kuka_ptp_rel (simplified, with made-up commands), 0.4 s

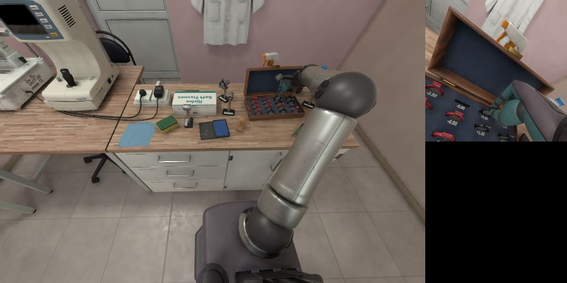R joints 34 44 11 69 19 29 -38, 697 -255 74, 12 1 -99, 99 -8 12, 0, tips 15 41 124, 16 53 126, 6 44 66, -10 41 59, -22 40 53. Torso joints 481. Base. Head -3 54. Camera 15 149 606, 58 -3 -81, -5 -100 0

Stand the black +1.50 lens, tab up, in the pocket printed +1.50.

PTP_REL {A1 0.29, A2 0.53, A3 0.38, A4 0.43, A5 0.14, A6 -0.88, A7 -0.55}
GRIP(0.3)
